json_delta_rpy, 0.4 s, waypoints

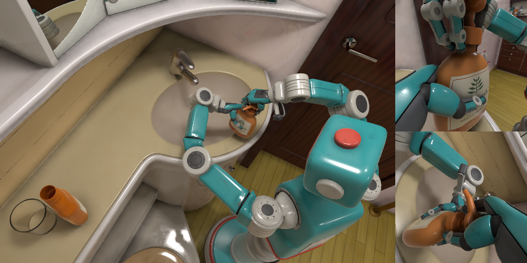R 353 66 1004, 0 5 -100, 66 75 4, 24, tips 10 10 82, 14 44 83, 3 44 83, -8 37 80, -18 38 72. L 351 63 936, -76 -36 -54, -32 93 -18, 35, tips 21 -8 81, 13 -54 83, 2 -53 83, -9 -51 80, -18 -50 73. Camera 6 412 1630, 44 -24 -87, -31 -94 10

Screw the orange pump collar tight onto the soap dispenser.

{"right": {"position": {"x": 1.0, "y": 1.1, "z": -2.8}, "rotation": {"roll": -5.6, "pitch": 3.2, "yaw": -0.2}, "grip": 0.09, "thumb": {"thumb_x": 2.3, "thumb_y": 32.9, "thumb_z": -12.0}, "index": {"index_x": -1.4, "index_y": -15.9, "index_z": -5.9}, "middle": {"middle_x": 0.9, "middle_y": -9.1, "middle_z": -4.0}, "ring": {"ring_x": 0.0, "ring_y": -1.9, "ring_z": -1.0}, "little": {"little_x": 0.1, "little_y": 0.0, "little_z": 0.0}}, "left": {"position": {"x": 0.1, "y": 0.1, "z": 0.2}, "grip": 0.32, "thumb": {"thumb_x": -1.3, "thumb_y": -49.9, "thumb_z": -37.4}, "index": {"index_x": -0.4, "index_y": 33.3, "index_z": -13.0}, "middle": {"middle_x": 1.1, "middle_y": 17.8, "middle_z": -6.0}, "ring": {"ring_x": 1.5, "ring_y": 6.2, "ring_z": -0.7}, "little": {"little_x": 0.1, "little_y": 0.1, "little_z": 0.0}}}
